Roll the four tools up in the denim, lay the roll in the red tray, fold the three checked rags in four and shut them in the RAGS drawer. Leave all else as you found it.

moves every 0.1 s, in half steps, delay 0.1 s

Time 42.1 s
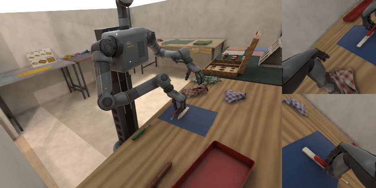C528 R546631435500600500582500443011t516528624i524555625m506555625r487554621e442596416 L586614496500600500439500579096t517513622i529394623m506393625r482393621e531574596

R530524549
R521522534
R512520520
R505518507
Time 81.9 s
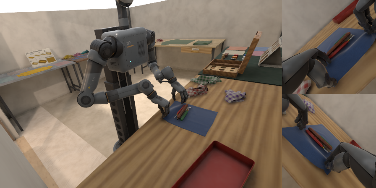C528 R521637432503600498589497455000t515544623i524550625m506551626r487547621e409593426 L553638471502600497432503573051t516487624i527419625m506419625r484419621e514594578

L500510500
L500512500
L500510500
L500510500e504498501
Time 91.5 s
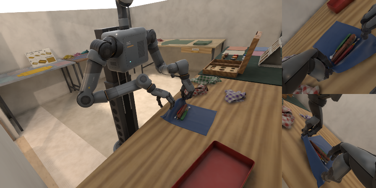C528 R525626438517598493591481463051t517513623i527580625m506580624r484580621e409593426 L561629465477594525436466569000t517457621i524443624m506444624r487449621e533600553

R511532543490490471500e474498533
R512532539493492474500e485502537
R511528530496494481500
R513524522496496486500
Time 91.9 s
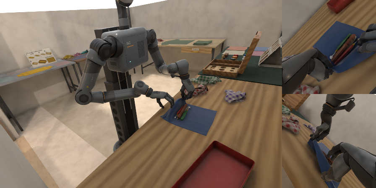C528 R528632448540591487586458473051t517513624i527580625m506580624r484580621e403592433 L561629465477594525436466569000t517457621i524443624m506444624r487449621e533600553

R520522514498498490500
R523520507498500493500
R524514499498500493500
R522510495
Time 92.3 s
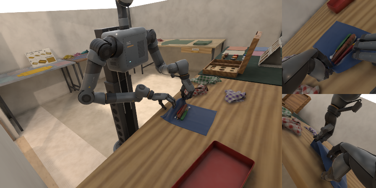C528 R533636450547587486584451475051t517513624i527580625m506580624r484580621e405594438 L561629465477594525436466569000t517457621i524443624m506444624r487449621e533600553

R519506493
R516504490
R515502489
R515502489
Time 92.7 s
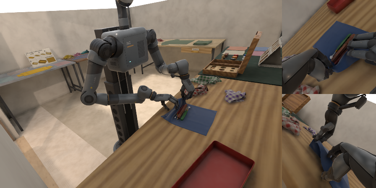C528 R537637448548587486583450475051t517513624i527580625m506580624r484580621e408596438 L561629465477594525436466569000t517457621i524443624m506444624r487449621e533600553

R515502489
R513502490
R509502492
R505502494
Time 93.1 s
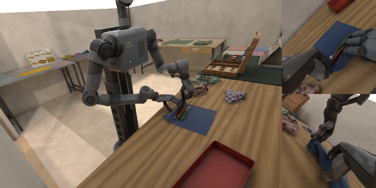C528 R540637446548587486583450475051t517513624i527580625m506580624r484580621e411597437 L561629465477594525436466569000t517457621i524443624m506444624r487449621e533600553

R503502497
hold
hold
R493492499500502503500t500499499m500501500r500501500
R484480497502504504500
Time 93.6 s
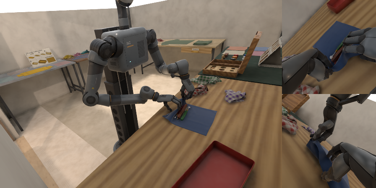C528 R540637446548587486583450475051t517513624i527580625m506580624r484580621e412597436 L561629465477594525436466569000t517457621i524443624m506444624r487449621e533600553

R476474491504504508500
R470474485504506514500
R467484477506506518500e485486474
R465496470507506519500t500500501e488484471
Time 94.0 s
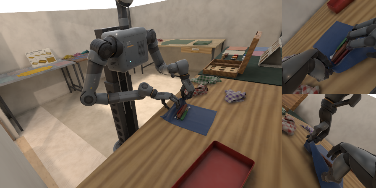C528 R535632444542590486585456471052t517512623i527580625m506581624r484581621e408595435 L561629465477594525436466569000t517457621i524443624m506444624r487449621e533600553

R466500463508508522500e490484468
R467500462508508525500
R474506465509508526500
R482512472511508527500
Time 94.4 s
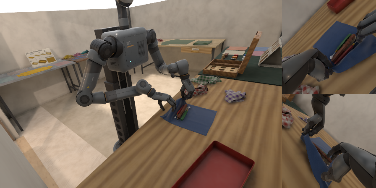C528 R527631437526596490589472464052t517512624i527580625m506581624r484581621e406592428 L561629465477594525436466569000t517457621i524443624m506444624r487449621e533600553

R491520482511508525500
R498522490507506519500
R498516496504502511500
hold
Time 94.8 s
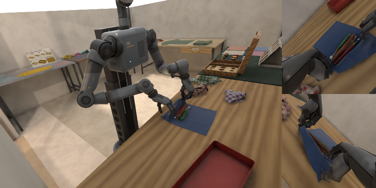C528 R524635432508600497590491458052t517512624i527580625m506581624r484581621e410593425 L561629465477594525436466569000t517457621i524443624m506444624r487449621e533600553

hold
hold
R501506498500506500500t500502500i500499500r500499500
R501512498502510501500t500507499i500496500m500498500
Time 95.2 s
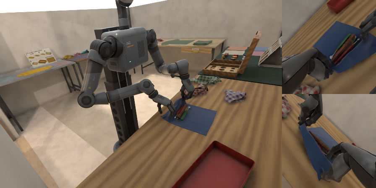C528 R524635432506600497590493458052t517512624i527580625m506581624r484581621e411593424 L561629465477594525436466569000t517457621i524443624m506444624r487449621e533600553

R500516497502516501500t500502500i500499500m500499500
R501520496500520503500
R501522496502522504500
R501520496503520503500t500499500
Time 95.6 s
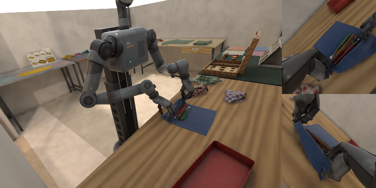C528 R524638432505600497585495448048t517515624i526579625m506580624r484580621e412595428 L561629465477594525436466569000t517457621i524443624m506444624r487449621e533600553

R501518496502516501500
R501514498499512502500
hold
R500510500500502500500
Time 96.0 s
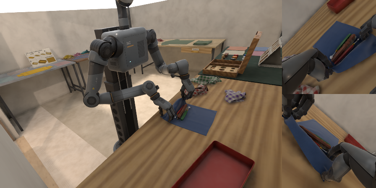C528 R524641431503600498578496438049t516514624i526579625m506580624r484580621e415598433 L561629465477594525436466569000t517457621i524443624m506444624r487449621e533600553

hold
hold
Rt501503500i500497500m500497500r500497500
Rt501505500i500495500m500495500r500495500
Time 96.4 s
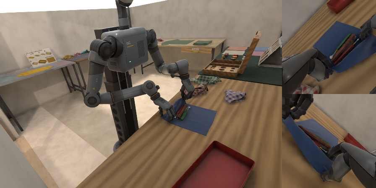C528 R524641431503600498577497437049t516514624i526579625m506580624r484580621e415598433 L561629465477594525436466569000t517457621i524443624m506444624r487449621e533600553

Rm500495500
Rt501505500i500495500m500495500r500495500
Rt501505500i500495500m500495500r500495500
Rt501505500i500495500m500495500r500495500
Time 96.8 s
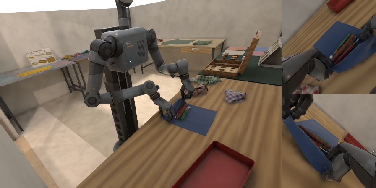C528 R524641431502600498577497437042t516515624i526573625m506573625r485574621e415598433 L560629465477594525436466569000t517457621i524443624m506444624r487449621e533600553

Rt501505500i500495500m500495500r500495500
Rt501506500i499495500m500495500r500495500
Rt501506500i499495500m500495500r500495500
Rt501506500i499494500m500495500r500495500
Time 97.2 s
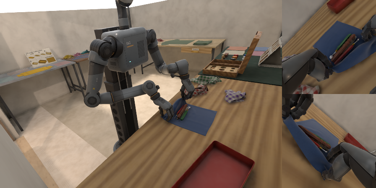C528 R524641431502600498577497437033t516517624i525567625m506567625r486567621e415598433 L560629465477594525436466569000t517457621i524443624m506444624r487449621e533600553

Rt501506500i499494500m500495500r500495500
Rt501507500i499494500m500495500r500495500
Rt501507500i499494500m500495500r500495500
Rt501508500i499494500m500495500r500495500
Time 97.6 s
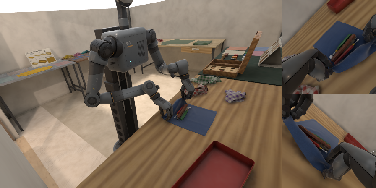C528 R524641431503600498577497437023t516521624i525560625m506561625r486561621e415598433 L560629465477594525436466569000t517457621i524443624m506444624r487449621e533600553

Rt501508500i499493500m500495500r500495500
Rt500508500i499493500m500495500r500495500
Rt500508500i499492499m500494500r500495500
Rt500508499m500494499r500495500
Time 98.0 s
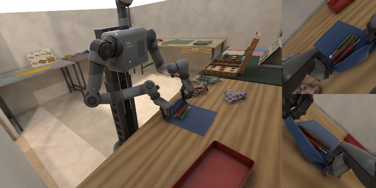C528 R524641431503600498577497437009t516528624i524553626m506555625r487555621e415598433 L561629465477594525436466569000t517457621i524443624m506444624r487449621e533600553

Rt501509499m500494499r500495500
Rt501506499m500495499r500495500
Rt501507499i500497499m500499500
Rt501511497i500495498m500498499
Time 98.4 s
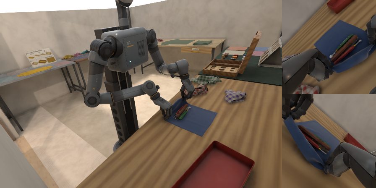C528 R524641431503600498577497437000t516532624i524548624m506550625r487549621e415598433 L561629465477594525436466569000t517457621i524443624m506444624r487449621e533600553

Rt501513496i500494497
Rm500497498
Ri499493497
hold
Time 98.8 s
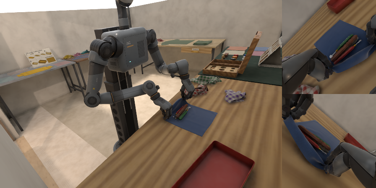C528 R524641431503600498577496437000t516534624i524549624m506550625r487548621e415598433 L561629465477594525436466569000t517457621i524443624m506444624r487449621e533600553

hold
R498508499
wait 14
Rt502518495i499489496m500495498
Rt503526490i499485493m500493496
Rt504528489i499484493m500492496
hold
hold
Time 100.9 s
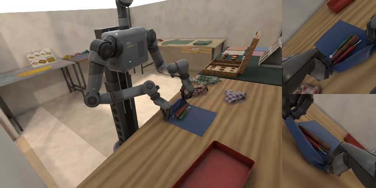C528 R524641431503600498577496437000t516535624i524549624m506550625r487548621e415598433 L561629465477594525436466569000t517457621i524443624m506444624r487449621e533600553

R498502499502498504500
R498496499503498505500 L500504500
R503486497506498508500 L499502502
R504478495508496509500m500492496e520502483 L497502503
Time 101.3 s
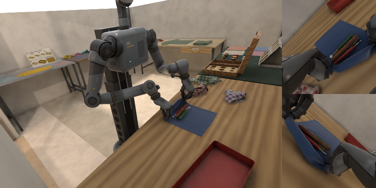C528 R524641431501600499578499437000t516535624i524549624m506550625r487548621e415598433 L561629465477594525436466569000t517457621i524443624m506444624r487449621e533600553

R504478495509496511500
R504480495508496512500 L499502502
R507484495510496513500
R510484495510494513500
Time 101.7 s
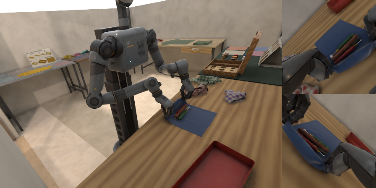C528 R525636430493600505579509439000t516535624i524548624m506550625r487548621e420599430 L560629465477594525436466569000t517457621i524443624m506444624r487449621e533600553

R510484495511494515500
R512486492511494515500
R515490489511494515500
R514490486510496516500
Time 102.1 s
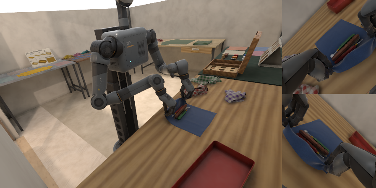C528 R527632429482597513580522444000t516535624i524548624m506550625r487548621e428600427 L560629465477594525436466569000t517457621i524443624m506444624r487449621e533600553

R513494488508496515500 L502502501
R512496492505496510500m500492496
R505500497503498505500
R500500500502500501500i499484493
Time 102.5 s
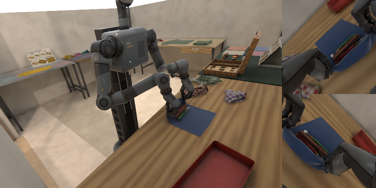C528 R529630427472594518579534448000t516535624i524548624m506550625r487548621e436600425 L560629465477594525436466569000t517457621i524443624m506444624r487449621e533600553

hold
hold
hold
hold
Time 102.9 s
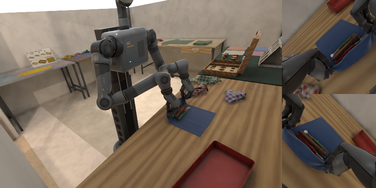C528 R529630427471594519579534449000t516535624i524548624m506550625r487548621e437600425 L560629465477594525436466569000t517457621i524443624m506444624r487449621e533600553

R501500493502500504500 L503500497503500503500
R502496488505498507500 L508498494506500505500
R505492481508498512500 L515496489509500511500
R508492475508498515500 L519496487512500513500
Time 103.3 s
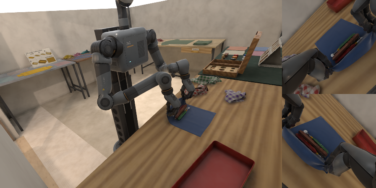C528 R529629426469593520578537450000t516535624i524548624m506550625r487548621e438600424 L561629465475593527437463568000t517457621i524443624m506444624r487449621e534600551

R511494475510498516500 L520496486515500513500
R512498476510498516500 L520498486515500513500
R514502478510500516500 L523502485514500512500
R517506477510500516500 L524506487514500512500
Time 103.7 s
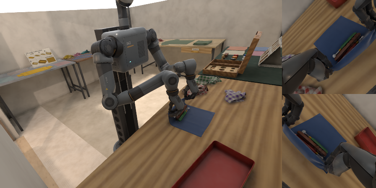C528 R531628421458587526574549454000t516535624i524548624m506550625r487548621e447599421 L565627462466587536441450564000t517457621i524443624m506444624r487449621e539599542

R518510479510500516500 L524510487515500513500
R518512476510500516500 L526512485515500513500
R519512477508500515500 L526514485514500512500
R518512479508500515500 L524514487512500510500
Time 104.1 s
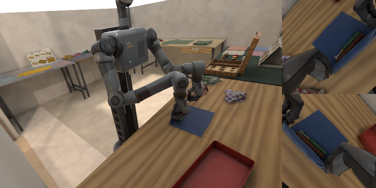C528 R535629417448579533567561458000t516535624i524548624m506550625r487548621e456596419 L569628458458579545447438558000t517457621i524443624m506444624r487449621e544596532

R517514480508500515500t504528488 L522514490512500510500
R517516480507498514500 L522514490514500509500
R514518480507498514500 L522518490512500507500
R513520482507500511500 L522520490509500508500
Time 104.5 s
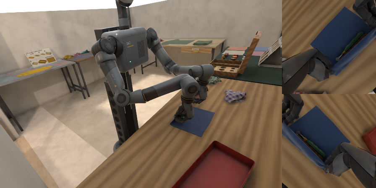C528 R539631414440571538560571463000t516535624i524548624m506550625r487548621e466593417 L573630455451570552452429552000t517457621i524443624m506444624r487449621e549593524

R510518485505500510500 L516518493508500506500
R507514488502500507500 L513514498507500504500
R502508491500500503500 L507508501
hold
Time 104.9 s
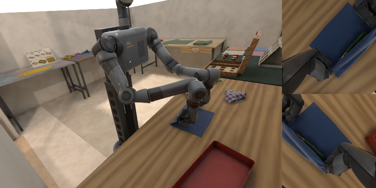C528 R542633411435564541555577466000t516535624i524548624m506550625r487548621e472590416 L576633453448564556456423547000t517457621i524443624m506444624r487449621e551589518

hold
R498506496 L503508503
R500510497 L506510500
R503512497 L505510497
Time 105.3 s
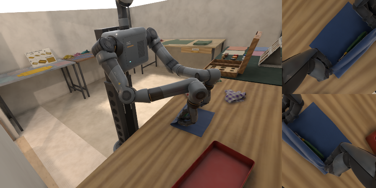C528 R542634411435564541555577466000t516535624i524548624m506550625r487548621e472589416 L576634453448564556456423547000t517457621i524443624m506444624r487449621e551589517

R503512497 L503510497
R504512498 L501510498
R503510500 L501508498
L501508498
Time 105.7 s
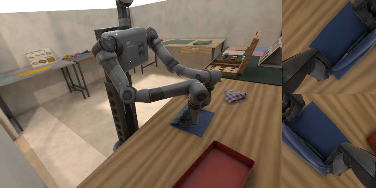C528 R543636411435564541555577466000t516535624i524548624m506550625r487548621e473589417 L577635452448564556456423547000t517457621i524443624m506444624r487449621e551589516

R500504500
R500504500
hold
hold
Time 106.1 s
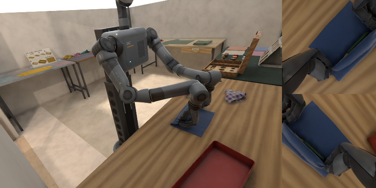C528 R544636411435564541555577466000t516535624i524548624m506550625r487548621e473589417 L577636451448564556456423547000t517457621i524443624m506444624r487449621e551588516

Rt503520492i499492496m500498497r500504500 Lt501489495i499509496m500503498r500496501
Rt502505498i501507500m500508500r499512501 Lt500504500i500499499m500495499r499490501
Rt501493500i501516501m500513500r499515501 Lt500514502i501492500m500490500r499490500
Rt501490500i502519501m500514500r499510500 Lt500516503i501491501m500490501r499491499
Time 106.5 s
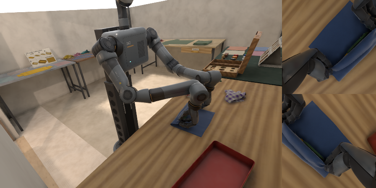C528 R544636411435564541555577466000t516537623i524551625m506553624r487552621e473589417 L577636451448564556456423547000t517457621i524443624m506443624r487445621e551588516

Rt500489501i501513500m500510500r499508499 Li501492501m500494501r499492500
Rt500496500i500504499 Li500497500
Rm500501500 Lt500501500
Ri500499500
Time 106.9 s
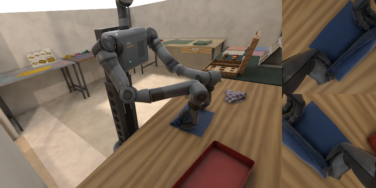C528 R544636411435564541555577466023t517527623i525568625m506566624r486564621e473589417 L577636451448564556456423547022t517472624i525434625m506434625r486435621e551588516

Ri500499500
hold
hold
R505502497 L505500497
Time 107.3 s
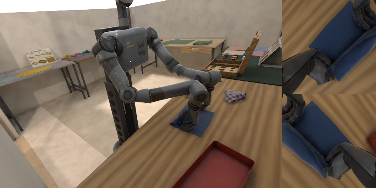C528 R544636411435564541555577466023t517527623i525566624m506566624r486566621e473589417 L577636451448564556456423547022t517472624i525434624m506434625r486433621e551588516

R512500492 L512500492498500499500
R516500487498500496500 L516500487497500497500
R519498484495500493500 L519498487495500496500
R514496486494500492500 L519496490492500494500
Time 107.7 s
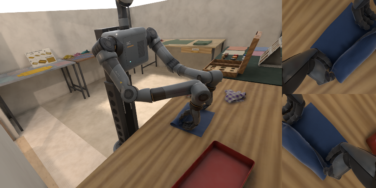C528 R546636409436565540555576466023t517527623i525566624m506566624r486566621e475588416 L579635450448565556455424547022t517472624i525434624m506434625r486433621e552587514

R510492488495500490500 L516492493491500492500
R503484490493500486500 L514484502488500490500
R499474489489500483500 L516474509485500487500
R492462488484500479500 L519464518481500482500
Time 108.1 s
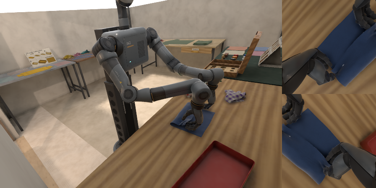C528 R549634406441572537561570462023t517527623i525566624m506566624r486566621e474588415 L583633448452572551451430553022t517472624i525434624m506434625r486433621e553587516

R490452487484500476500 L519456524478500479500
R491456489487500478500 L516458524481500482500
R492466494490500484500 L513468519485500487500e502506541
R495484496495500490500 L508484509492500494500
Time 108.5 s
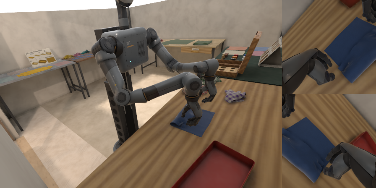C528 R547625404454584528571554455023t517527623i525566624m506566624r486566621e465591414 L587625452463584540442446562022t517472624i525434624m506434625r486433621e553591527

hold
hold
hold
R501500508498502496500t500496500i500504500m500503500r500504500 L495502506497502497500
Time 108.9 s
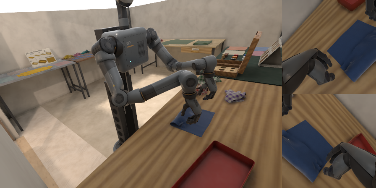C528 R547623403458587526574550454023t517527623i525566624m506566624r486566621e463591413 L588623453466587537441450563022t517472624i525434624m506434625r486433621e553591530

R502498520494502492500t500491500i501509500m500509500r499510500 L491500514494502495500
R505496531492502488500t500486500i501514500m500514500r499513500 L486500522491504492500
R507496538490502484500t500483500i502516500m500517500r499516500e478512510 L484500528488506490500
R508500541489502483500t500482500i502517500m500517500r499517500 L481502531486506488500
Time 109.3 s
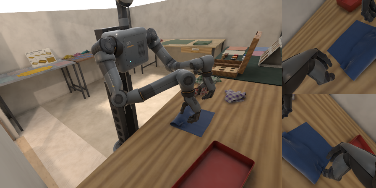C528 R548623405462589524575545452034t517522623i526572624m506572624r485573621e461593415 L587623455469589534440454566022t517472624i525434624m506434625r486433621e551593534

R506500539487502481500t500482500i502517500m500517500r498517500 L481502531486506488500
R506500539487502481500t500486500i501513500m500513500r499513500 L480502530486506488500
R505502541489502483500t500492500 L480502530486506488500
R505502541489504483500 L479502532483506489500
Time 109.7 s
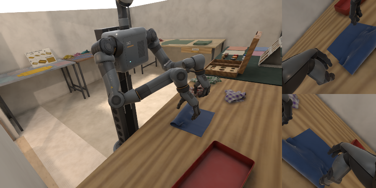C528 R550622415476596515580528447083t517497624i528596625m506596625r483596621e456596418 L583623462480595525440468573022t517472624i525434624m506434625r486433621e545596546

R505504544489504483500 L477502533483506489500
R505506546489504483500 L476504535483506489500
R506510549487504481500 L476506535482508487500
R504514548487504481500 L476508535482508487500
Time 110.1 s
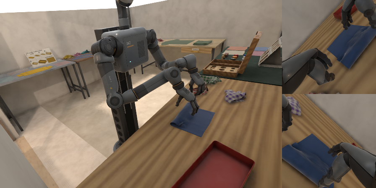C528 R552622424489599507581513443088t517494624i528599625m506599624r483599621e451599422 L578623468489598514442483579022t517472624i525434624m506434625r486433621e536597560

R505516544489504483500 L474510533483506489500
R503518534489504483500 L473510529486504491500
R501522524489502483500 L475510526492504494500
R500524513490500487500 L480512517495502496500
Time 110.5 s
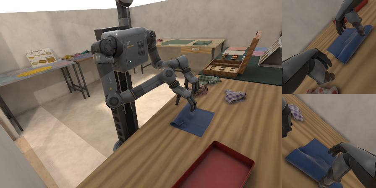C528 R553625433503600498580496440088t517494624i528599625m506599624r483599621e447601427 L573624475498600502445498583022t517472624i525434624m506434625r486433621e524595574

R499522504492500491500 L487512510
R498514499 L493508505
hold
R500504500
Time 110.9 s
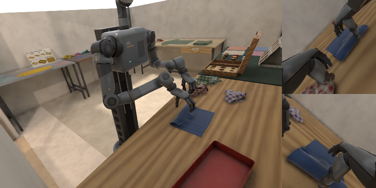C528 R553629434511599491579486440088t517494624i528599625m506599624r483599621e443601428 L570626478500600500446501584022t517472624i525434624m506434625r486433621e520593578

hold
hold
R500508500
R500516500
R500526500e497498495
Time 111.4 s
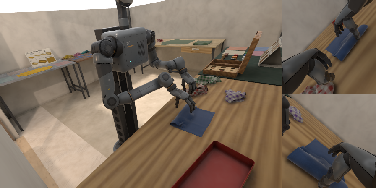C528 R553630434511599492579486440088t517494624i528599625m506599624r483599621e443601428 L570626478500600500446500584022t517472624i525434624m506434625r486433621e520593578

R498532499
R500534500
R500534500
R500528500
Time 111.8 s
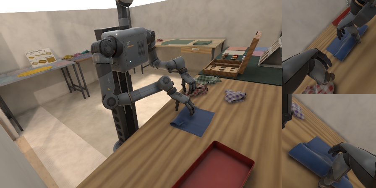C528 R553636434511599492579487440088t517494624i528599625m506599624r483599621e442601427 L570626478500600500446500584022t517472624i525434624m506434625r486433621e520593578

R500522500
hold
hold
R500502500
